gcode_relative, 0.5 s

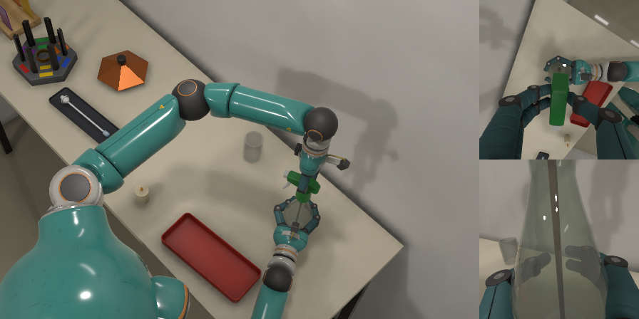R 577 216 98, 60 80 0, 80 -60 -1, 20, tips 0 -21 139, 12 16 139, -12 17 139. L 551 181 270, 1 0 -100, -66 -75 -1, 17, tips 0 17 144, 12 -17 146, -12 -18 146. Base. Camera 63 -516 1607, 22 50 -84, 94 -33 5

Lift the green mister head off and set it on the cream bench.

T1 G91 G1 X0.0 Y0.0 Z0.0 A0.0 B0.0 C0.0 S5.6
T2 G91 G1 X0.3 Y-0.2 Z2.4 A0.0 B0.0 C0.0 S2.7
